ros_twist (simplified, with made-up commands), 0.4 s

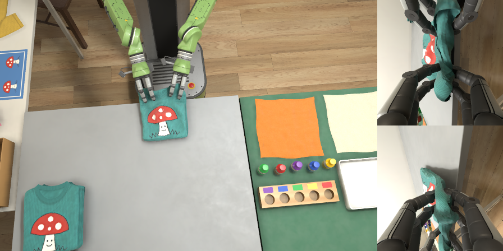R 463 -90 41, 83 17 -53, -54 1 -84, 3, tips 18 -6 147, 18 13 148, -18 12 148, -18 -8 147. L 460 18 41, 80 -33 -50, -53 0 -85, 4, tips 19 15 145, 18 -5 144, -18 -9 145, -18 11 146. Base. Camera 976 18 1179, -31 4 -95, 10 99 0

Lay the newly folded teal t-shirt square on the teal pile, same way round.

right_twist: {linear: {x: 0.023, y: -0.001, z: 0.073}, angular: {x: 0.00, y: 0.17, z: 0.00}}
right_gripper: {position: 0.000}
right_thumb: {thumb_x: 0.000, thumb_y: 0.000, thumb_z: 0.000}
right_index: {index_x: 0.000, index_y: 0.000, index_z: 0.000}
right_middle: {middle_x: 0.000, middle_y: 0.000, middle_z: 0.000}
right_ring: {ring_x: 0.000, ring_y: 0.000, ring_z: 0.000}
left_twist: {linear: {x: 0.026, y: 0.001, z: 0.073}, angular: {x: 0.02, y: 0.18, z: 0.00}}
left_gripper: {position: 0.000}
left_thumb: {thumb_x: 0.000, thumb_y: 0.000, thumb_z: 0.000}
left_index: {index_x: 0.000, index_y: 0.000, index_z: 0.000}
left_middle: {middle_x: 0.000, middle_y: 0.000, middle_z: 0.000}
left_ring: {ring_x: 0.000, ring_y: 0.000, ring_z: 0.000}
cmd_vel: {linear: {x: 0.000, y: 0.000}, angular: {z: 0.000}}
